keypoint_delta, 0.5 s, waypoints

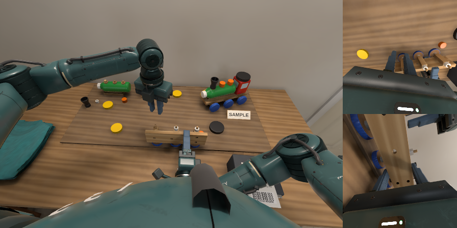R 50 467 292, 6 -1 100, 0 -100 -1, 59. L -54 410 383, 1 100 0, 90 -1 -43, 21. Base. Head 10 49. Camera 528, 0 75 66, 100 0 0

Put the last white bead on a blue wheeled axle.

R500500500500490500500509500 L335528585498500503498499503 B500500500 E499500
